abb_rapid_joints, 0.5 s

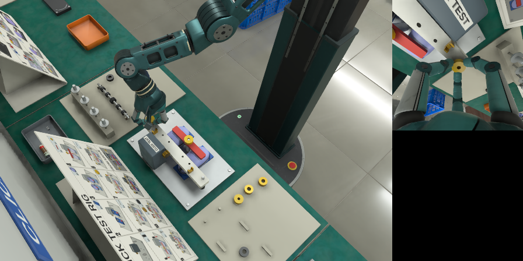R joints 21 36 44 26 -104 50, 507 -128 94, 2 -8 -100, 34 -94 8, 22, tips 0 -18 152, 19 11 151, -17 10 152. Torso joints 838. Base. Camera 810 405 1051, -35 -37 -86, -76 65 3
MoveAbsJ [21.4,36.0,43.8,26.0,-103.8,49.7], vmax, fine, tool0;
g_MoveTo 22.3;
Set_thumb [0.0,-17.7,151.7];
Set_index [18.7,10.8,151.4];
Set_middle [-16.5,9.5,151.6];
Set_torso [837.8];
Set_base [0.0,0.0,0.0];

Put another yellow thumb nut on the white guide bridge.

MoveAbsJ [22.6,22.3,68.0,32.7,-76.4,110.6], vmax, fine, tool0;
g_MoveTo 7.9;
Set_thumb [0.0,-4.4,145.4];
Set_index [1.1,0.2,141.9];
Set_middle [0.3,1.9,143.1];
